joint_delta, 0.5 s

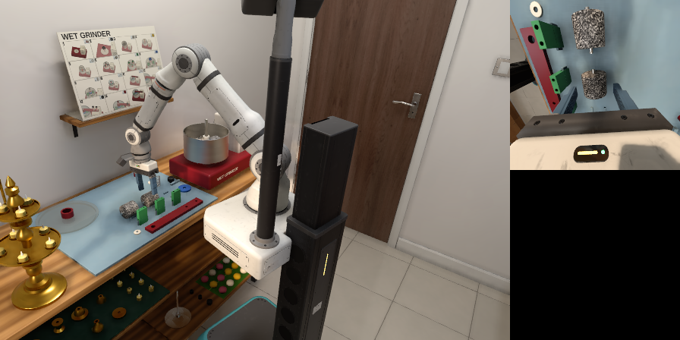R joints -25 40 108 3 39 -79, 498 213 860, -13 -2 -99, 97 19 -13, 68. Torso joints 522. Base. Camera -656 809 1611, 62 -64 -46, -69 -72 6

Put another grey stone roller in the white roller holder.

R499539507504453500500 B500500500
